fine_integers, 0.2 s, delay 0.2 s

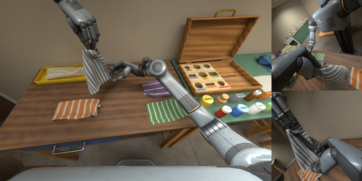R 495 114 1056, -43 83 -34, 89 46 1, 35, tips 17 21 124, 26 73 124, 6 72 124, -15 72 121. L 514 186 1206, 0 0 -100, 52 85 0, 0, tips 16 -34 124, 24 -50 125, 6 -50 126, -13 -48 121. Base. Head 0 52. Camera 125 0 1414, 62 0 -79, 0 -100 0
49502,11374,105630,-10266,-17027,-7282,3535,1685,2075,12377,2589,7275,12439,560,7245,12432,-1486,7241,12093,51401,18551,120638,8532,30230,-32,0,1557,-3427,12439,2376,-5047,12489,560,-4987,12556,-1267,-4836,12143,0,0,0,22,9074

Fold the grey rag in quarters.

48597,12790,105376,-10271,-17022,-7274,3522,1640,2099,12304,2572,7298,12442,560,7160,12401,-1521,7230,12097,51394,18559,120644,8518,30237,-36,0,2026,-6633,11041,2266,-3124,11553,560,-3911,11974,-1218,-4791,12121,10,0,4,44,9065
